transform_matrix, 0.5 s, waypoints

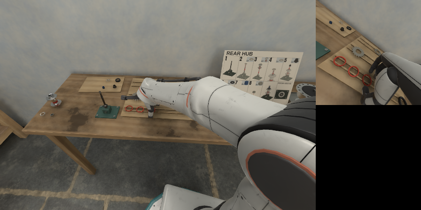R 507 342 26, 2 1 -100, 98 18 2, 33, tips 22 28 161, 22 104 162, 9 61 106, -14 57 93, -30 55 84. Base. Camera 18 178 604, 67 17 -73, 25 -97 0
matrix: -0.183 0.983 0.018 0.507 0.983 0.183 0.007 0.342 0.004 0.019 -1.000 0.026; gripper: 0.033; thumb: 0.022 0.028 0.161; index: 0.022 0.104 0.162; middle: 0.009 0.061 0.106; ring: -0.014 0.057 0.093; little: -0.030 0.055 0.084
base: 0.000 0.000 0.000

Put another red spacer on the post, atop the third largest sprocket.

matrix: -0.183 0.983 0.019 0.508 0.983 0.183 0.009 0.342 0.005 0.021 -1.000 0.016; gripper: 0.031; thumb: 0.022 0.030 0.158; index: 0.022 0.103 0.159; middle: 0.009 0.061 0.105; ring: -0.014 0.058 0.092; little: -0.029 0.055 0.084
base: 0.000 -0.001 0.000
